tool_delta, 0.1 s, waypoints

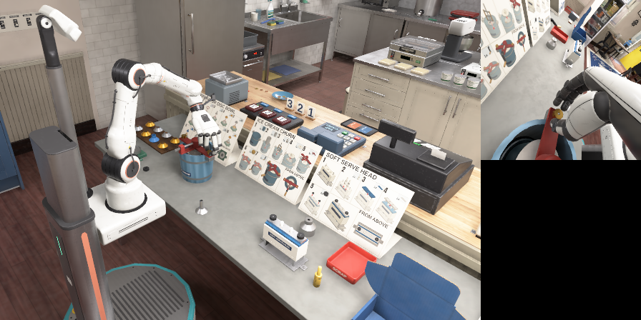R -107 935 1589, -1 100 0, 59 0 -81, 28, tips 21 42 176, 34 91 178, 9 91 177, -14 59 84, -31 57 77. Base. Camera 1133, 2 53 85, 100 -4 0

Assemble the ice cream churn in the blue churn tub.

R500500500499501468501t500500500i500500500m500501500r500498506l500499504 B500500500
